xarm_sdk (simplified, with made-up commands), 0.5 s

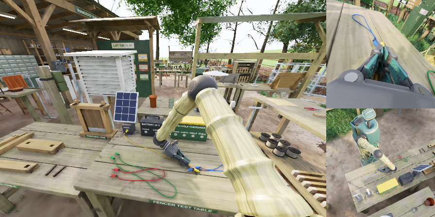R 592 -243 30, -63 -69 -37, -74 67 0, 3. Head -10 26. Camera 141 -16 656, 89 -15 -44, -17 -99 0
arm.set_servo_cartesian([591.7, -243.3, 29.6, 179.8, -68.2, -132.1])
arm.set_gripper_position(22)
head.move(-9.5, 26.1)

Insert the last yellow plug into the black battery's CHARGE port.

arm.set_servo_cartesian([593.2, -242.9, 51.4, 179.7, -68.1, -132.1])
arm.set_gripper_position(0)
head.move(-9.4, 26.1)
